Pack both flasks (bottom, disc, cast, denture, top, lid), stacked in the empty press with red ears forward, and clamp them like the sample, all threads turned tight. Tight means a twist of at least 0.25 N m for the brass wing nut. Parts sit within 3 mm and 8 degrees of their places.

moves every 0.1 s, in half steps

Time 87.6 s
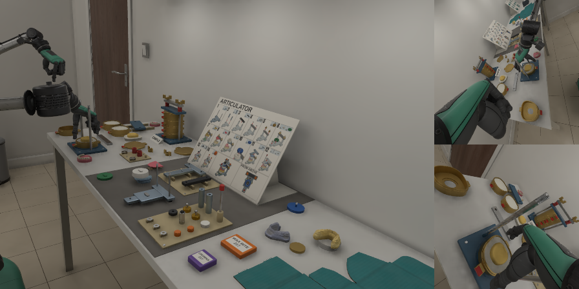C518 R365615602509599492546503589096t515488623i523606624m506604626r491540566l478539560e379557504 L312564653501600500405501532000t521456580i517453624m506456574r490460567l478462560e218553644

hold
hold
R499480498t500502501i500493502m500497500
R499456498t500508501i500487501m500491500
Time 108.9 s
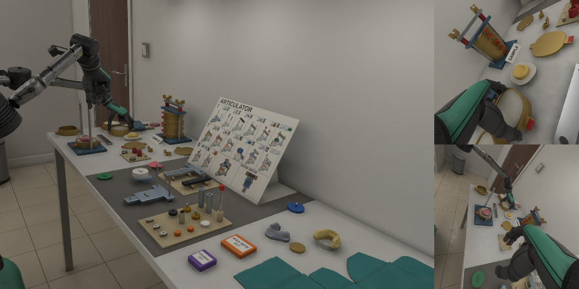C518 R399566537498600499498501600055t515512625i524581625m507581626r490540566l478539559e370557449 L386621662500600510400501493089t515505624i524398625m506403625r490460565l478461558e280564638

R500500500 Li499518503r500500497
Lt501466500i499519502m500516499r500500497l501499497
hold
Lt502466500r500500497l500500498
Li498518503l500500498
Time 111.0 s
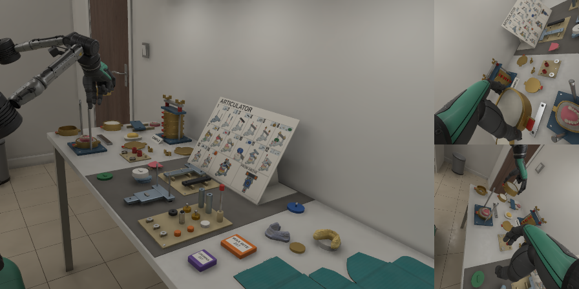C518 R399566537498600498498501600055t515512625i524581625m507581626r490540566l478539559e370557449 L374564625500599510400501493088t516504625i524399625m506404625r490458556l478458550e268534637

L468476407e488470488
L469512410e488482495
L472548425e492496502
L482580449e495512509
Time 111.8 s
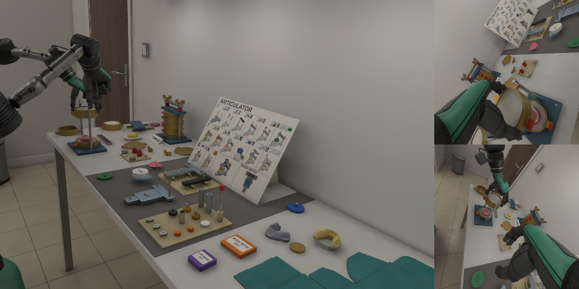C518 R399566537498600499498501600055t515512625i524581625m507581626r490540566l478539559e370557449 L366585603500599510400501492088t516504625i524399625m506404625r490458556l478458550e267536638

L496590497e507528510
L497562499499500498500e505520506
L499538498
L497522499
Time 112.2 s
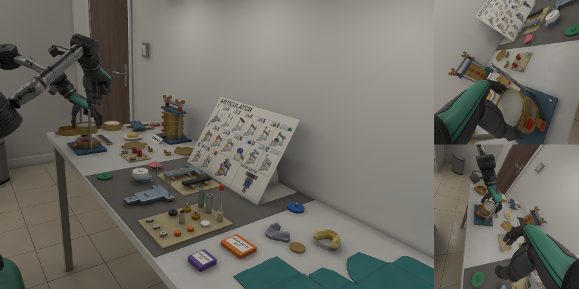C518 R399566537498600499498501600055t515512625i524581625m507581626r490540566l478539559e370557449 L366603603501600510400502492088t516504625i524399625m506404625r490458556l478458550e269541640

L499512498
L500504500
L499500498
L497498499
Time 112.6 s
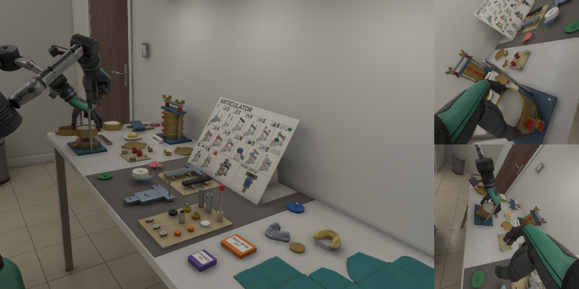C518 R399566537498600499498501600055t515512625i524581625m507581626r490540566l478539559e370557449 L366606603501600510400502492088t516504625i524399625m506404625r490458556l478458550e269542640

L497498499
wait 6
L499494498
hold
hold
hold
hold
L497496499503500501500t500467500i497519502m501516499
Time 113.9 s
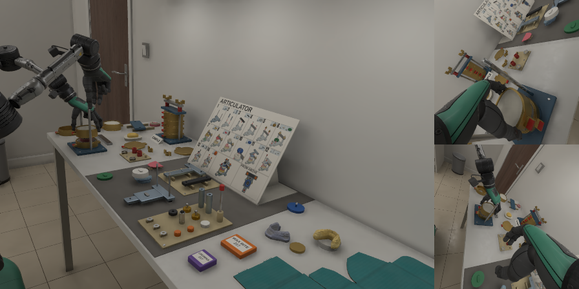C518 R399566537498600499498501600055t515512625i524581625m507581626r490540566l478539559e370557449 L366606602501600510400502492088t516504625i524399625m506404625r490458556l478458550e269542640

L497498499504498503500
L496502497
L496506497503498501500
L497512499
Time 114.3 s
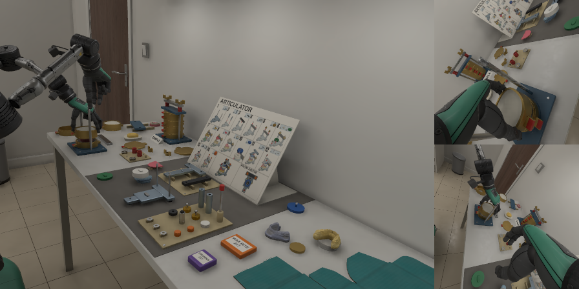C518 R399566537498600499498501600055t515512625i524581625m507581626r490540566l478539559e370557449 L366608602499599512400500491088t516504624i524399625m507404625r490458556l478458550e270542639

L498514501
L499516498
L499512498
L499508498
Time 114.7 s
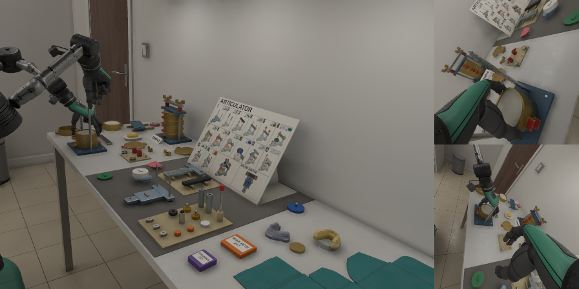C518 R399566537498600498498501600055t515512625i524581625m507581626r490540566l478539559e370557449 L366612602499599512400500491088t516504624i523399625m507404625r490458556l478458550e271544640

L498502501
L498502501
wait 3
L499502498t500483502i499509502m500508500
Lt501500500i500500501m500501500
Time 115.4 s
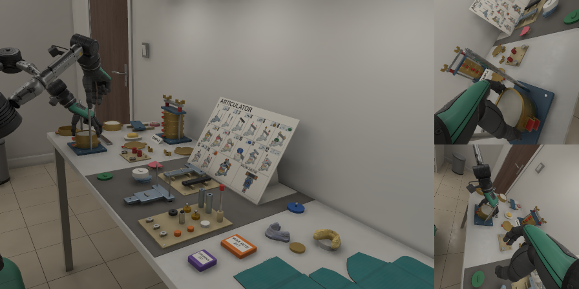C518 R399566537498600499498501600055t515512625i524581625m507581626r490540566l478539559e370557449 L366613602499599512400501490089t515505624i524399625m506403625r490458556l478458550e271545640

Lt500501500i500499500m500499500
Lt500501500i500499500m500498500
Lt500501500i500499500m500498500
L498500501t500501500i500498500m500497500
Lt500505499i500497499m500493500r500500503l500501503
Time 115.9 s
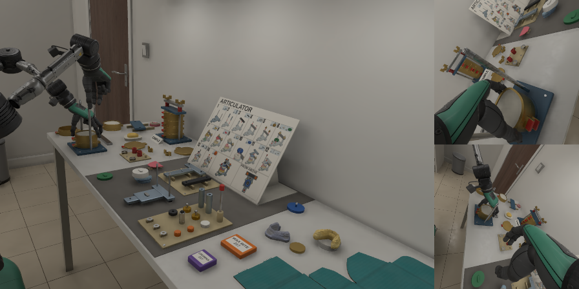C518 R399566537498600499498501600055t515512625i524581625m507581626r490540566l478539559e370557449 L365613602499599512400501490096t515508624i524394624m506400625r490458556l478458550e271545640

Lt500504499r500501504
Lr500502507l501502506
Li499500500l501501503
Lr500500504l501502503
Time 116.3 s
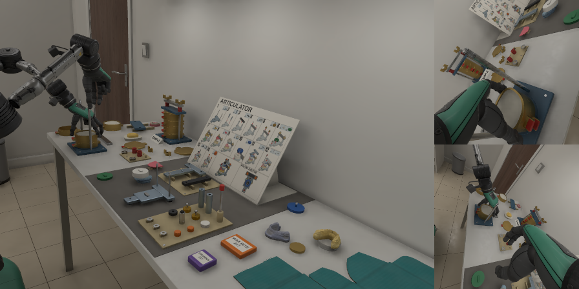C518 R399566537498600499498501600055t515512625i524581625m507581626r490540566l478539559e370557449 L366613602499599512400501491096t515512623i524393624m506394625r490460562l478460556e271545640

Lr500500502l501501503
Li500501500r500500502
Lr500500502l500500502
hold
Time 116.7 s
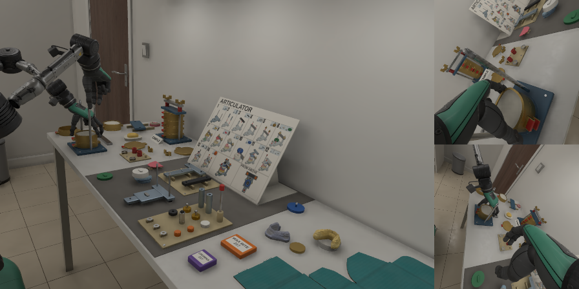C518 R399566537498600499498501600055t515512625i524581625m507581626r490540566l478539559e370557449 L366613602500599512400501491096t515512623i524394624m506394625r490459565l479461559e271545640

Lr500500501
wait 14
Li500499499
hold
hold
hold
hold
Li500499499
Li500499499
Li500498499
hold
Li500497498
Li500497498
Li500497498
Li500497498
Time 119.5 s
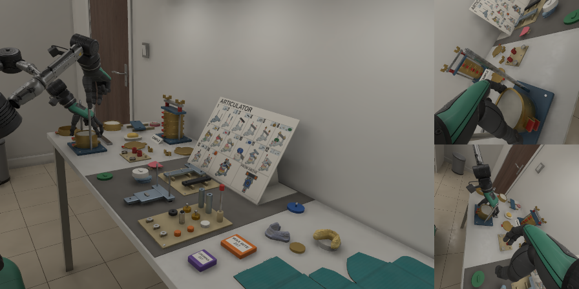C518 R399566537498600499498501600055t515512625i524581625m507581626r490540566l478539559e370557449 L365613602499599512400501491096t515512623i524392624m506394625r490459566l479461559e271545640

Li500497498
Li500497498
Li500497498
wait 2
Li500496498
hold
L500498500
L500494500
L500486500
L500480500i500498499e497486499
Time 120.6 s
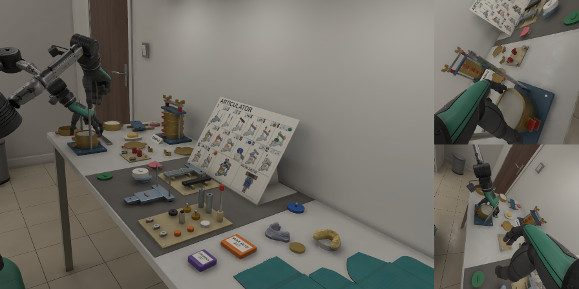C518 R399566537498600499498501600055t515512625i524581625m507581626r490540566l478539559e370557449 L365611602499599512400500490096t515512623i524393624m506394625r490459566l479461559e271544640

L500474500i500501500e496482495
L500470500i500501501
L500474500
L500482500
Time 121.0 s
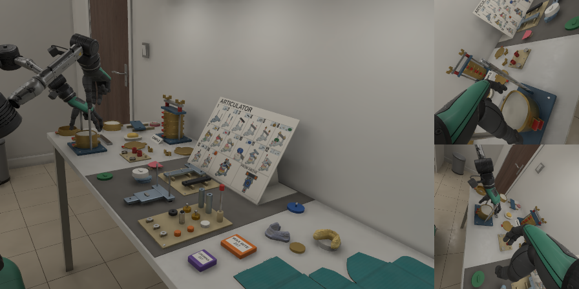C518 R399566537498600499498501600055t515512625i524581625m507581626r490540566l478539559e370557449 L365606602499599512400500490096t515512623i524395625m506394625r490459566l479461559e270541639

L500488500
L500492500
hold
L499498498
L499498498
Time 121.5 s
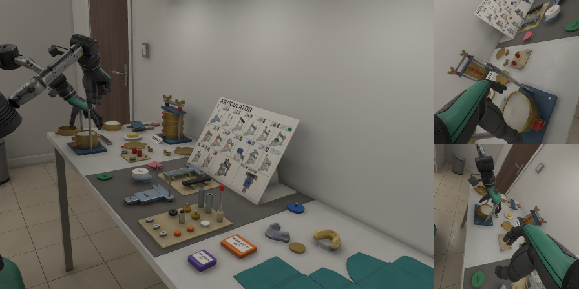C518 R399566537498600499498501600055t515512625i524581625m507581626r490540566l478539559e370557449 L365605602499599512400500490096t515512623i524394624m506394625r490459566l479461559e270541639

hold
hold
hold
hold
hold
L500500500
hold
hold
L500500500
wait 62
L500480500
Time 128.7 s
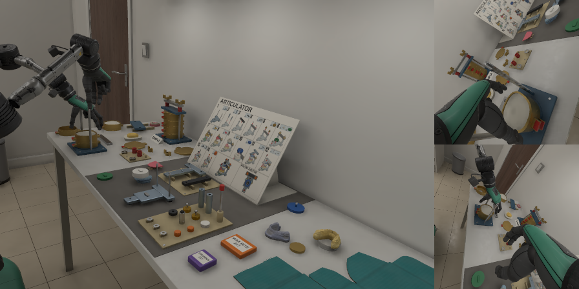C518 R399566537498600499498501600055t515512625i524581625m507581626r490540566l478539559e370557449 L366605602499599512400500491096t515512623i524394624m506394625r490459566l479461559e270541639

L500456500
L498426501
L497404504e482462491
L491396509498502501500
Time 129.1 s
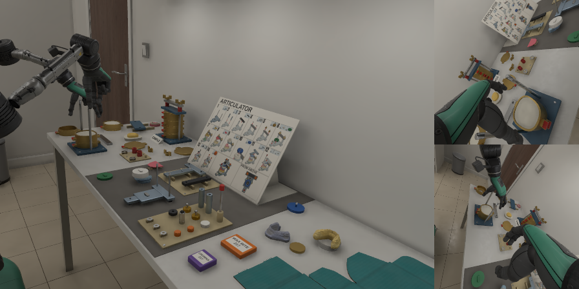C518 R399566537498600499498501600055t515512625i524581625m507581626r490540566l478539559e370557449 L365591603499599512400501490096t515512623i524394624m506394625r490459566l479461559e267536638

L482398518498504501500
L464412535497508499500
L449428551496512500500
L435452563496514502500e421514525
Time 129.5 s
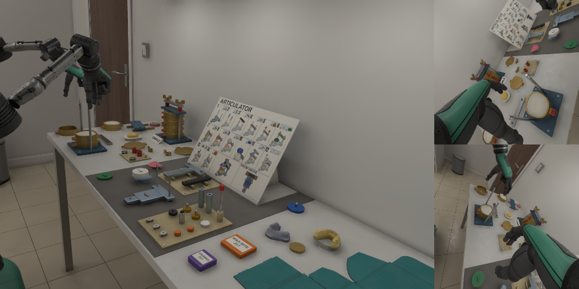C518 R399566537498600499498501600055t515512625i524581625m507581626r490540566l478539559e370557449 L358572609500599510400501496096t515512623i524394624m506394625r490459566l479461559e257534640

L427470569496516502500e414522524
L424482573495518503500
L423488575494518501500
L423492575494518501500
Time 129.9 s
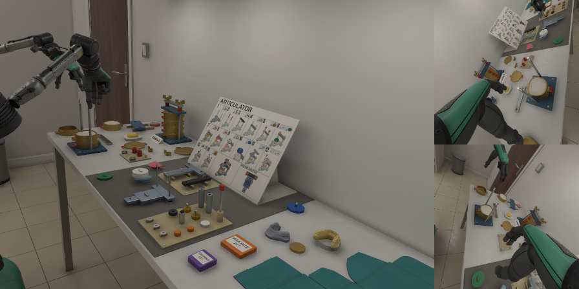C518 R399566537498600499498501600055t515512625i524581625m507581626r490540566l478539559e370557449 L340567626501600506401501510096t515512623i524394624m506394625r490459566l479461559e239541645

L423492575495516503500
L424490573495516503500e437530499
L424492573496518502500e440528496
L426490572496518502500e451526495
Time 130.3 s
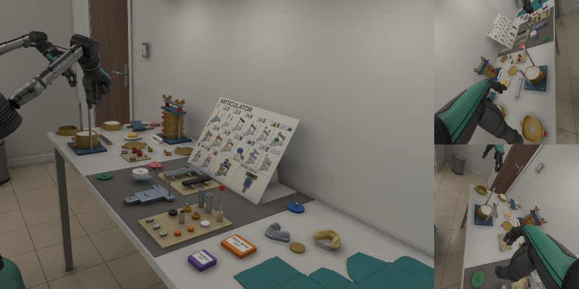C518 R399566537498600499498501600055t515512625i524581625m507581626r490540566l478539559e370557449 L324565642501600503403501523096t515512623i524394624m506394625r490459566l479461559e225548645

L430490570496516502500e462520494
L446494553496512502500
L466496535496508502500
L481498520
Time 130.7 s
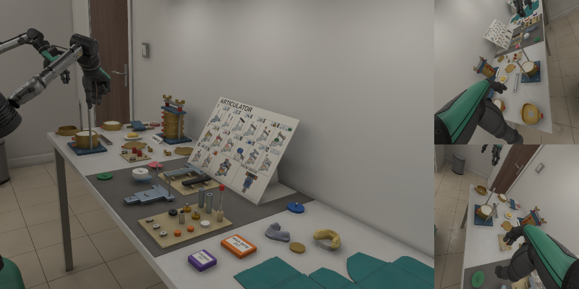C518 R399566537498600499498501600055t515512625i524581625m507581626r490540566l478539559e370557449 L314564652501600500405501531096t515512623i524394624m506394625r490459566l479461559e218552644

L486498513500502500500
L490498507500502500500
L494498505
hold
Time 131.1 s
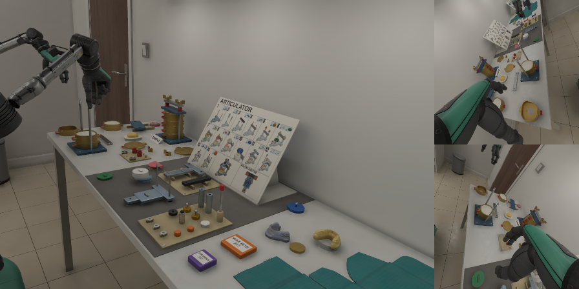C518 R399566537498600499498501600055t515512625i524581625m507581626r490540566l478539559e370557449 L312564653501600499405501531096t515512623i524394624m506394625r490459566l479461559e217553644

hold
hold
B500500501
B504496508
L498498501 B510488523
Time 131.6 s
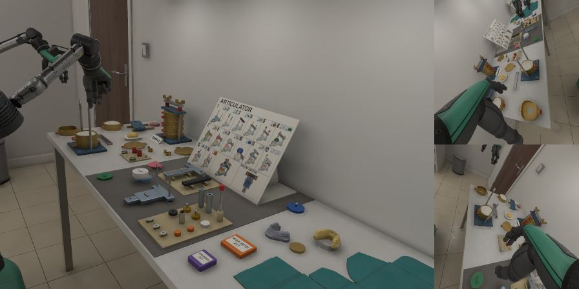C518 R399565539499600499496501600055t515512625i524581625m507581626r490540566l478539559e371557449 L311564654501600500405501530096t515512623i524394624m506394625r490459566l479461559e217552644

B518480541
B525473555
B530469564
B532467567
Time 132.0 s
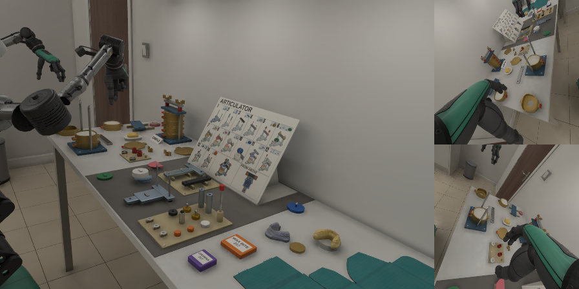C518 R411566560499600498480501598055t515512625i524581625m507581626r490540566l478539559e394557465 L304564659501600500401501514096t515512623i524394624m506394625r490459566l479461559e213553634

B531469565
B527472558
B520478546
B513486530
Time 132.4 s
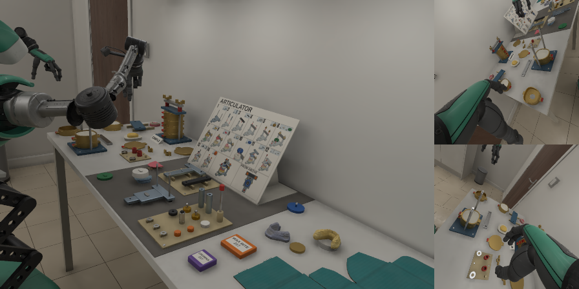C518 R418566580499600498466502594055t515512625i524581625m507581626r490540566l478539559e418557487 L298564662501600500400501499096t515512623i524394624m506394625r490459566l479461559e211553623

hold
hold
L495500498
hold
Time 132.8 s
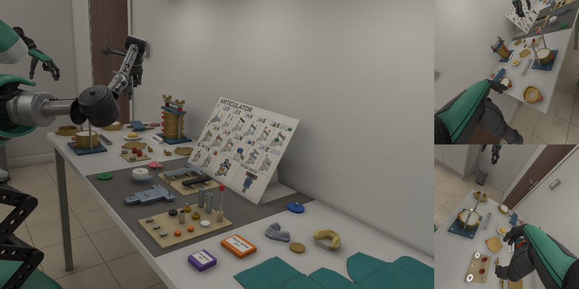C518 R417565583499600498464501593055t515512625i524581625m507581626r490540566l478539559e420557490 L296564662501600500400501497096t515512623i524394624m506394625r490459566l479461559e211552621

hold
hold
hold
hold
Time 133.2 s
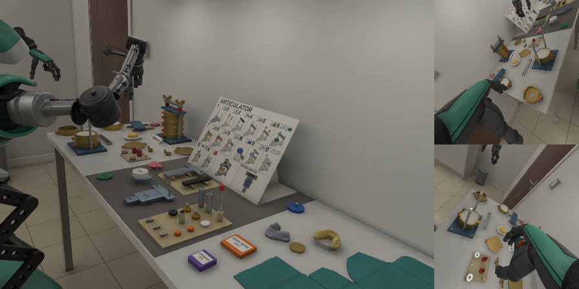C518 R418566583499600498464501593055t515512625i524581625m507581626r490540566l478539559e420557490 L296564662501600500400501497096t515512623i524394624m506394625r490459566l479461559e211553621

hold
hold
R514514506500502500500t500496500i500505500m500505500 L521500503500506500500
R531530514500504500500t500490500i500510500m500510500 L544500508500512500500
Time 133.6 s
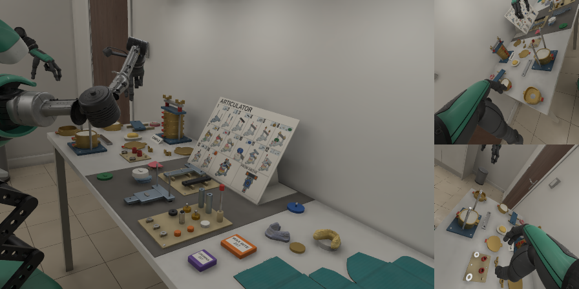C518 R419568584499600498465501593059t515510625i524584626m507584626r490540566l478539559e421557490 L299564663501600500400501500096t515512623i524394624m506394625r490459566l479461559e212552622

R552552524500506500500t500485500i500515500m500515500 L571500512500518500500
R567568532502508499500t500483500i500517500m500517500 L588500517500524500500
R573576535501510497500t500486499i499511500m500515500 L601500520500528500500
R575574535501510497500i499506499m500509499 L604500521500528500500
